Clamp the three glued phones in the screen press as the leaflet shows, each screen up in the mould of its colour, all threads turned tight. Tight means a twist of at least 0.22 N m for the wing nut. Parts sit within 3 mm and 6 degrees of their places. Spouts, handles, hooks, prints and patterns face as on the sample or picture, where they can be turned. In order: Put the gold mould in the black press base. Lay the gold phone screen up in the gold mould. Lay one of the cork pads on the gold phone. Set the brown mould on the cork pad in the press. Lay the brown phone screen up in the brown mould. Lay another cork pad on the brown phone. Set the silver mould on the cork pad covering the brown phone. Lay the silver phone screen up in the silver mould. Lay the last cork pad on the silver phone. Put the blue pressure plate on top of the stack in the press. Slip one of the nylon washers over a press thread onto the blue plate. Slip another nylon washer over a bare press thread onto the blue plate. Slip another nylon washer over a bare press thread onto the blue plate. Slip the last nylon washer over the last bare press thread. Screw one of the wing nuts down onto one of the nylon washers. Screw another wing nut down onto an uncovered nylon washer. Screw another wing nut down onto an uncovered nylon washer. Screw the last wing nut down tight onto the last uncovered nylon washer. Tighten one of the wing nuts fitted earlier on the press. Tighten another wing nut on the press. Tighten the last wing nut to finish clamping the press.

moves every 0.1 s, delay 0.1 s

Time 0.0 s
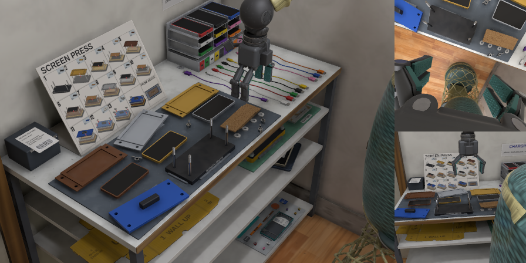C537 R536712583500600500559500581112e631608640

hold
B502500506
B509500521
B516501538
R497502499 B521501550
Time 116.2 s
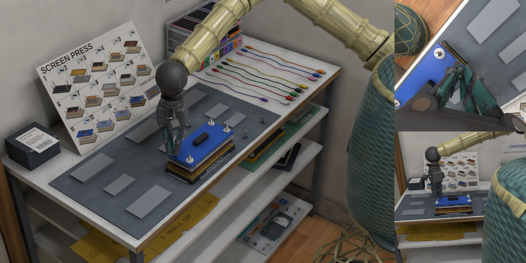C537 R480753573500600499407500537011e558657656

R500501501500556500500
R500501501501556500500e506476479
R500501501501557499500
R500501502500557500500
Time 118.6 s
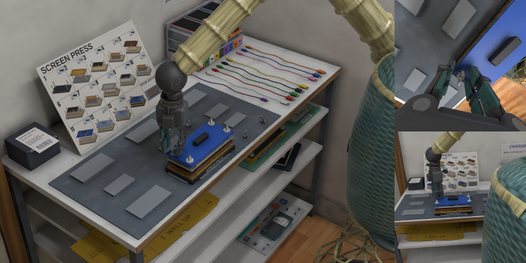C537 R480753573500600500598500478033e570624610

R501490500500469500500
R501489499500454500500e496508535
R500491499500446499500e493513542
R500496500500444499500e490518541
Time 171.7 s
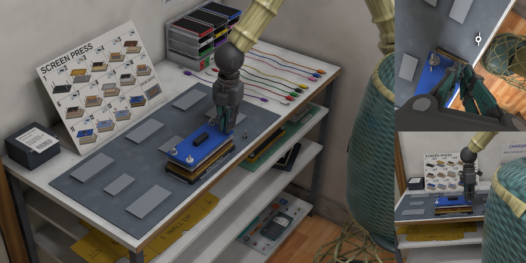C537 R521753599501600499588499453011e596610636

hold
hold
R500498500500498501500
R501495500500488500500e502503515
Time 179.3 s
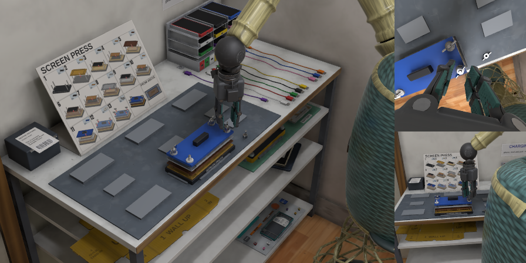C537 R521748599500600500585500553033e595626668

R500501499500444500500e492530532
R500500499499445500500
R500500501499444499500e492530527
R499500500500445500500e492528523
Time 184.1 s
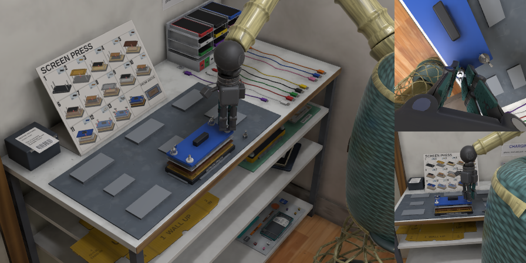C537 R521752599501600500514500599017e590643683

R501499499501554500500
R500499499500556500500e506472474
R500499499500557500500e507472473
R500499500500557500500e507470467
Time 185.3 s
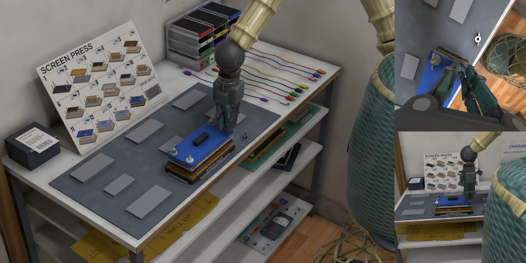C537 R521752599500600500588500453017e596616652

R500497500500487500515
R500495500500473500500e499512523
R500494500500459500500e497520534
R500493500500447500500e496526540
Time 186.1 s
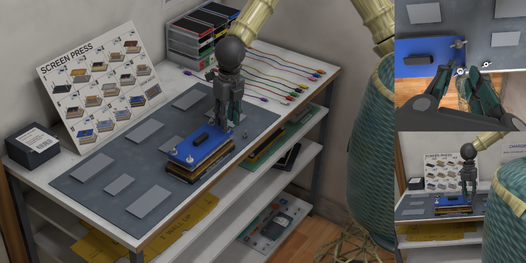C537 R521749599501600500572500570032e593634676

R500501500500445500500e493529525
R500501500500446500500
R500500500500447500500e494526519
R500500499500447500500
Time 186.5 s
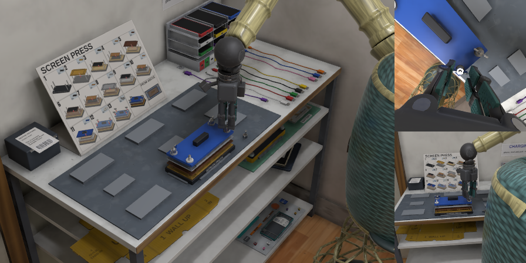C537 R521749599500600500497500600032e590646686

R500501500500447500500e494525516
R500500500500447500500
R500500500500447500500e495523513
R500500499500447500500
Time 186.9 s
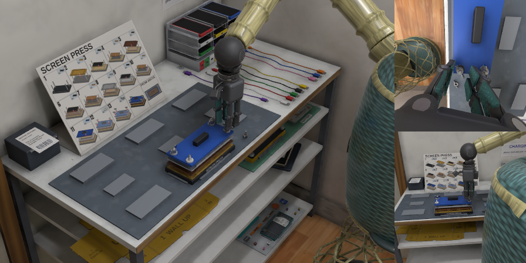C537 R521749600500600500419500558032e588657693

R500500500500448500500e495522511
R500500500500448500500
R500500500500448500500e495520508
R500500500500449500500
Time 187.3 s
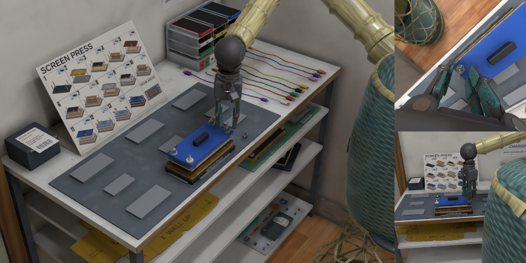C537 R521749600500600500401500483032e586665697

R499500500500449500500e495519506
R500500500500450500500
R500501499500449500500e496519507
R500500499500449500500
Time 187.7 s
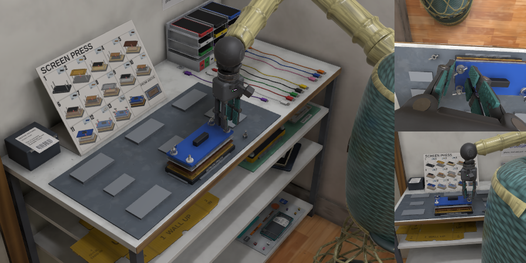C537 R520749600500600500434500425032e584673700

R500500500500449500500e496517504
R500500500500449500500
R500500500500449500500e497516504
R500500500500449500500
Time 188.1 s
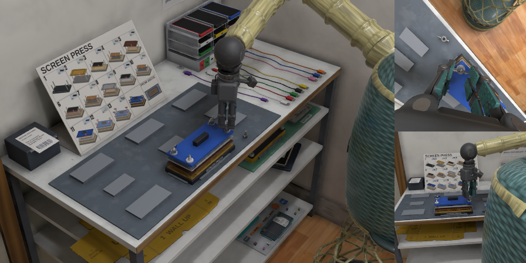C537 R520749600500600500506500400032e583680702

R500500500500449500500e497516504
R500500500500449500500
R499503500500459500500e497512502
R500508500500479500500
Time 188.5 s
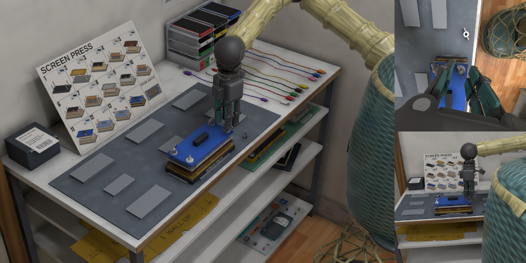C537 R520749600500600500570500429032e581686703

R500509499500504500484
R500505499500530500500e500496499
R500502500500546500500e501493498
R500501501500551500500
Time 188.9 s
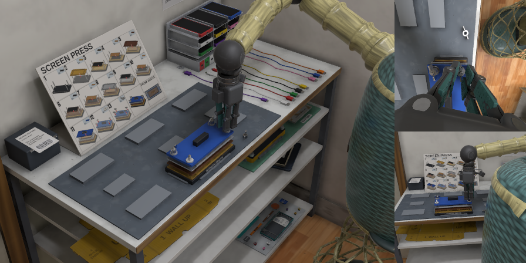C537 R520752600500600499533499406017e581685703

R500500500500552500500e503486497
R500500500500551500500
R500500500500551500500e502487496
R500499500501551499500
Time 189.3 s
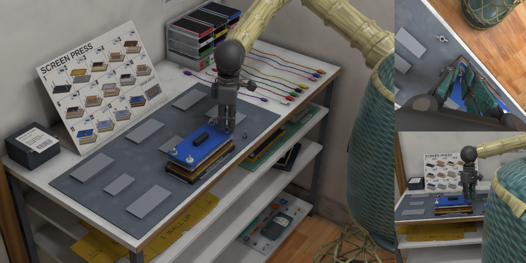C537 R520752600500600499466500406017e583679701

R500499500500552499500e502484494
R500499500500551500500e503486496
R500500500500551500500e503485495
R500500499501551500500e503484495
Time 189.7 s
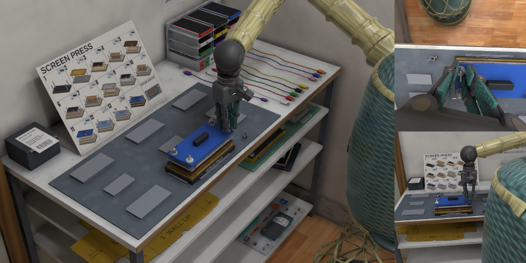C537 R520752600501600499410500457017e584672699

R500500499501551500500
R500500499500551500500e503482492
R500499499500552500500e503483493
R500499500500552500500e503483492
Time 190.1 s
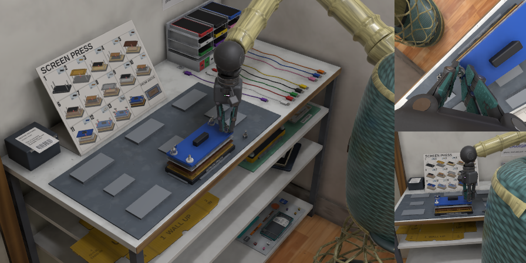C537 R521752600501600500409501542017e585665696

R500499500500551500500
R500500500500552500500e504480489
R500500499501553500500e503481489
R500500499501553500500
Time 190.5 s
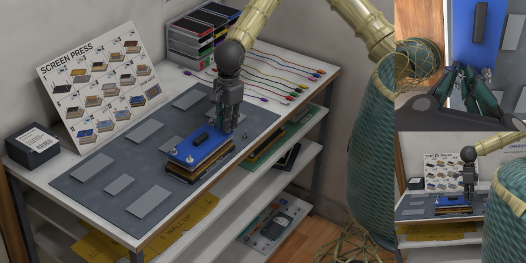C537 R521752599501600500457501590017e587656692

R500499500500554500500e505477486
R500499500500553500500e505479487
R500500500500553500500e505477484
R500500499501554500500e506473481
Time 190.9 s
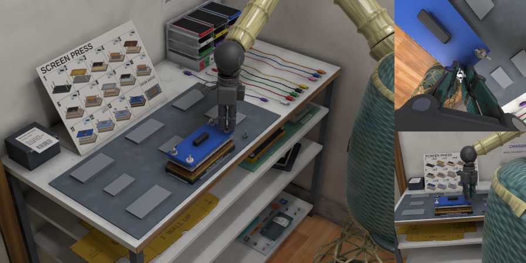C537 R521752599501600499537500593017e589646685

R500499499501555500500e506473478
R500499499500556500500e506472476
R500499500500556500500e507471474
R500499500500557500500e507471470
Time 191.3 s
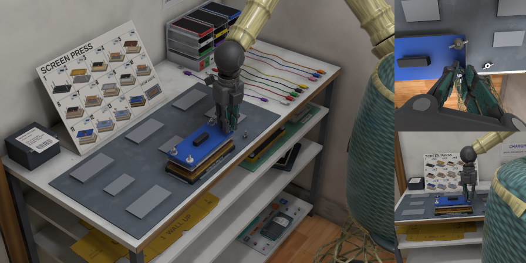C537 R521753599501600499594499534017e591634674

R500499499501558500500e507470466
R500499500501551500500
R500499500501539500500e508472462
R500499500500523501500e507477467
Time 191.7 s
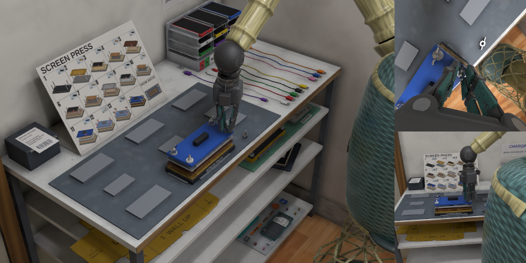C537 R521753599501600500592499461017e594621659

R500499500500510501500
hold
hold
R501494501500496500500
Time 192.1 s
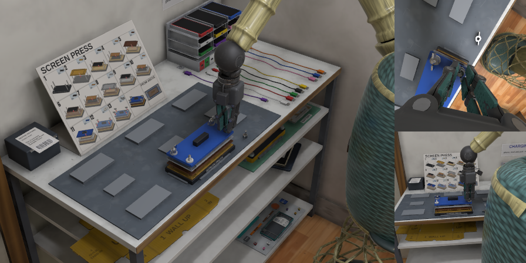C537 R521752599500600499588500452017e595618655

R502488502500491500500
R505485504500481500500
R507487506501469500509e508512530
R509492508501456500500e506521541
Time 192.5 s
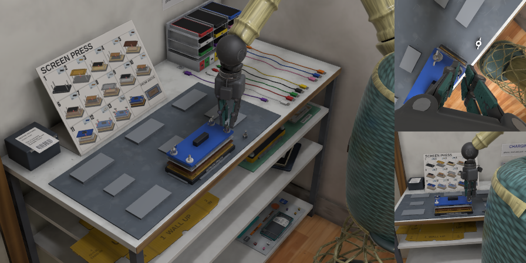C537 R523747600500600500598500480017e599620663

R511498511500448499500e505527545
R512501512500444499500e504530544
R511502511500444499500e503531540
R510505509500445499500e501531536
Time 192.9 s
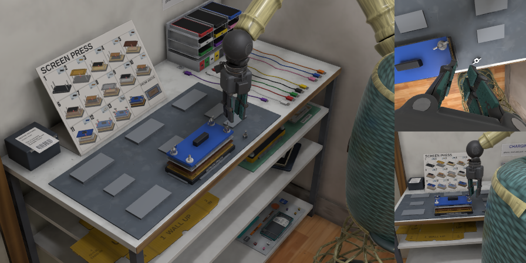C537 R528746606500600500581500558025e601633682

R510508508500445500500e500531532
R509510507500445500500e499530528
R508512506500445500500e498530525
R507513506500445500500e498530522
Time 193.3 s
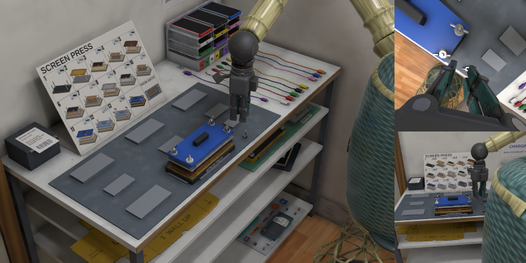C537 R532751609500600500510500599025e601646695

R506512506500447500500e499528520
R507512506500447499500e499526518
R507512506500448499500e500525516
R507513506500448500500e501525516
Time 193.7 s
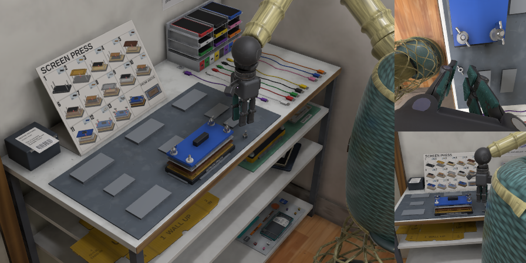C537 R535756612501600500435501576025e601658703

R506516506500451500500e500524514
R506516505500459500500e500520511
R504512503500471500500e500514508
R502506501500484500500
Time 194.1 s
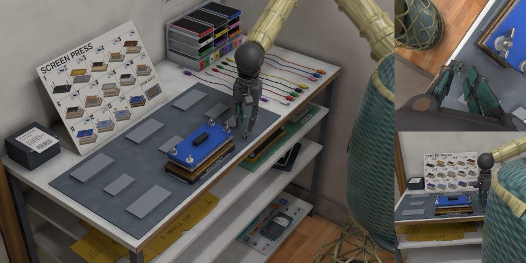C537 R537762614501600500403501524025e601667708

R501503500500494500500
hold
R500500500500500500500
hold
hold
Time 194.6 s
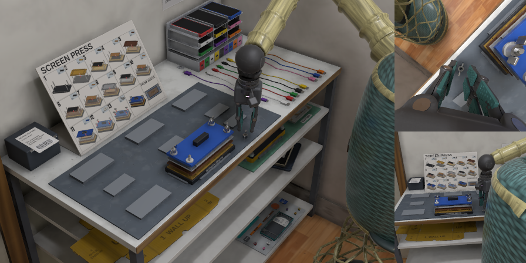C537 R537763615501600500402501519025e601668708

R499506500
R499513500
R499518500500501500500
R499519500e493510501
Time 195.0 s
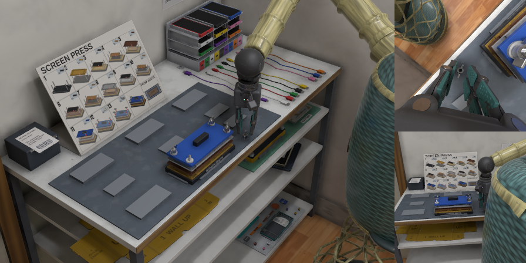C537 R537769615501600500402501520025e599670708

R500515500e495510502
R500509500500500500474
R500504499
R500501499
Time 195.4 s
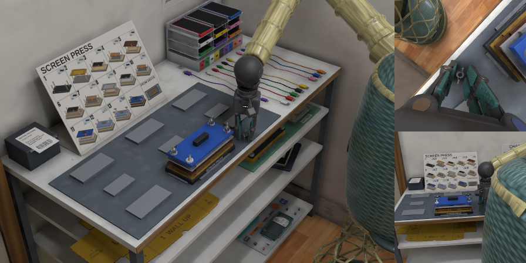C537 R537773615501600500402501520011e597672708

hold
R500498500
R500489500
R499477498500498500500
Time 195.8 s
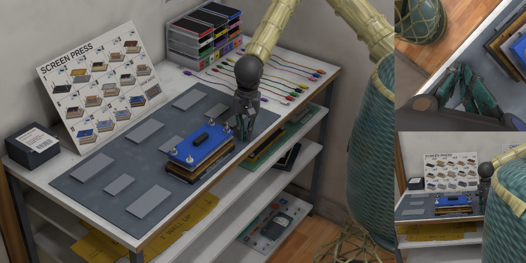C537 R537771615501600500402501520011e598671708

R496464494500490500500e506486497
R491456490500482500500e502486494
R485455483500470500500e493488489
R480460476500458500500e482493485
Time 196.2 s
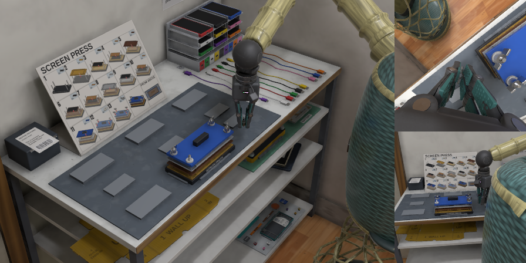C537 R532751609500600500401500484011e599665706

R475468470500451500500e473499481
R472476467500449500500e466504478
R470484464500447500500e461509475
R467491461500446500500e457513472
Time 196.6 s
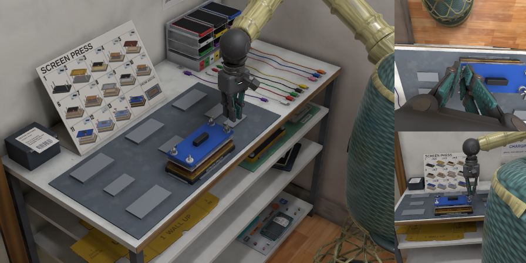C537 R519741595501600500442501418011e584666696

R466498459499447501500e458516470
R466500459499448501500e459518468
R467501460500448501500e461519467
R467501459500448501500e462519465
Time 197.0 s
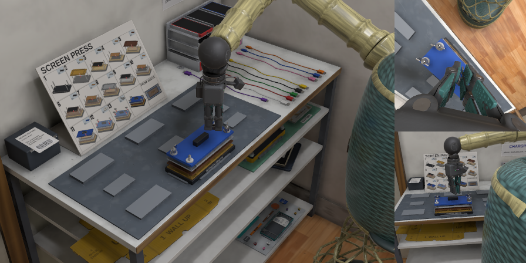C537 R506741580501600500508500400011e566673682

R469504462500452500500e467519467
R472507466499457501500e472519470
R479508475499467501500e480516478
R487506484500479501500e487510485
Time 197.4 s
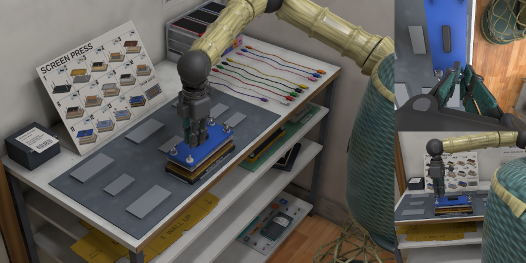C537 R494743565501600500566499425011e553681669

R493504492500489501500
hold
hold
R501505501
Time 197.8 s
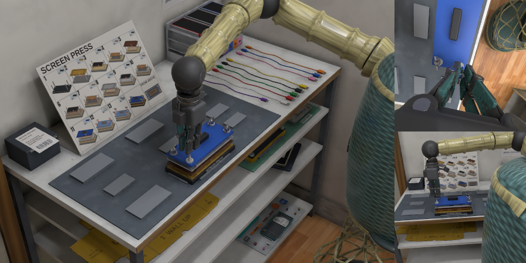C537 R492744563500600500573500432011e551683667

R501510501
R500513501
R500513501
R500512500
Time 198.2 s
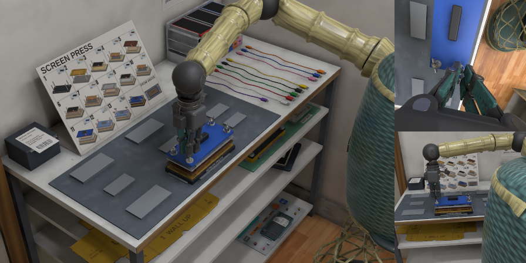C537 R492749564500600500573500432011e551684668

R500510500e498508501
R500509500
R500507500500502500500
R500503499500511500500
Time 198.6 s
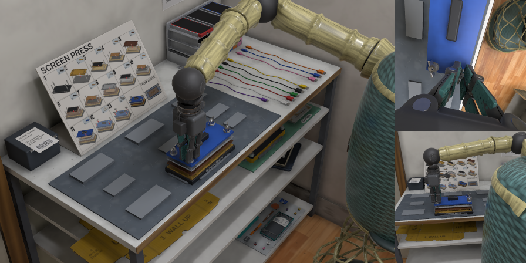C537 R492753564500600500572500431011e550687668

R500502499500523500500e501496499
R501502499500536500500
R501502500500546500500e503488498
R501502499500551500500e502488497
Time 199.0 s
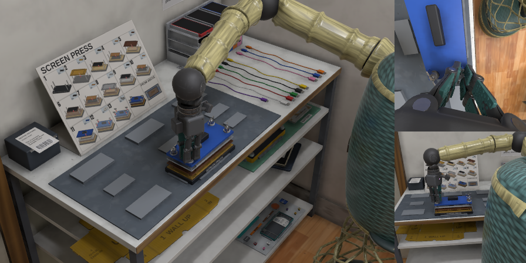C537 R492753564500600500530500404011e551683667

R501502499500552500500
R501502499500552500500e503484495
R501502499500551500500
R501502499500551499500e503485494
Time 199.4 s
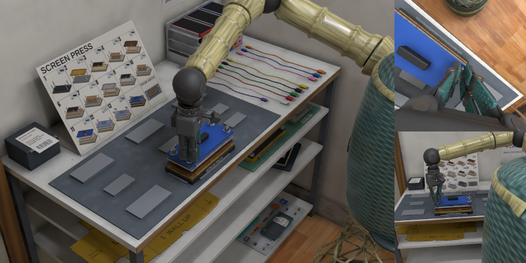C537 R492753564500600500454500411011e553675665

R501502499500551499500
R501502499500551500500e504483493
R501502499500553500500
R501502499500554499500e504481490
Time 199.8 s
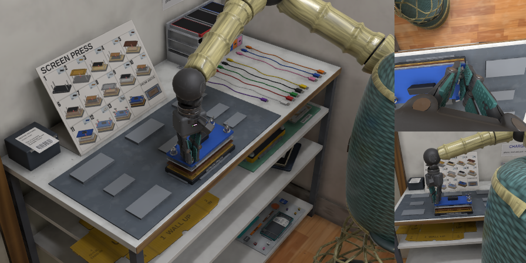C537 R492753564500600499405500470011e555667662

R501502499500554499500e504481489
R501502499500553500500e505479488
R501502499500553500500e506478486
R501502499500554499500e506477484
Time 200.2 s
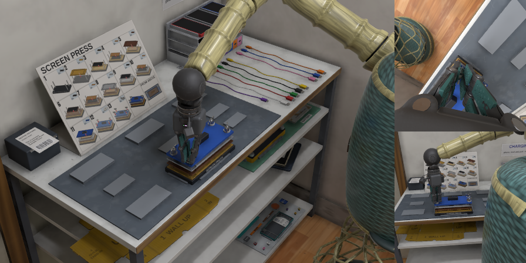C537 R492753564500600499413500549011e557658657

R501502499500554499500e507477483
R501501499501554500500e507476481
R501501499501555500500
R501501499500556500500e509473476
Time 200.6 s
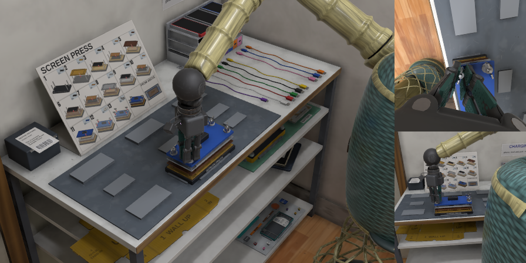C537 R492753563500600500477500597011e561647649

R501501499500556500500
R501501499500556500500e510474472
R501501499500556500500
R501501499500556500500e511475466
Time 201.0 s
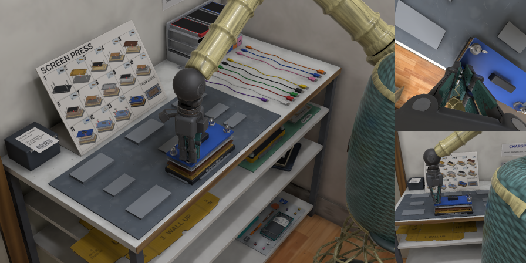C537 R492753563500600499566501575011e565635637

R501501499501556500500
R501501499500556499500e512478461
R501501499500556500500e512480461
R501501500501555500500
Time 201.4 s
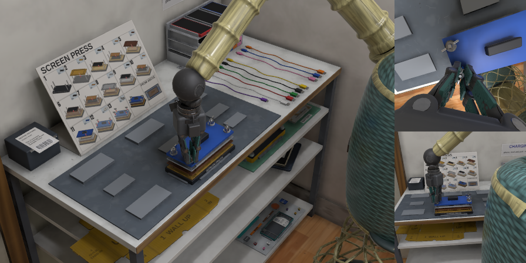C537 R492753563500600499600500509011e571625621

R500501500501545500500e511486463
R500500500501534500500
R500500500500519500500
hold
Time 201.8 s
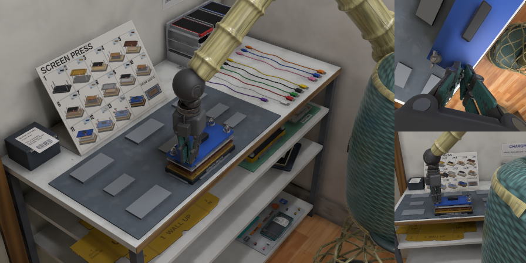C537 R492753563501600499591499457011e574621609

hold
R500500500500500500522
hold
hold
